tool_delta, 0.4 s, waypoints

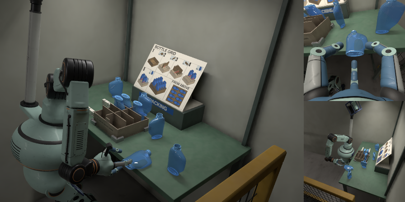R -49 744 958, 66 27 70, 46 59 -66, 61, tips 0 -39 147, 33 19 147, -34 19 147. Base. Camera 805, 4 43 90, 99 -10 0

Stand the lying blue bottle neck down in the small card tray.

R474519511518523500499t500500500i500500500m500500500 B500500500
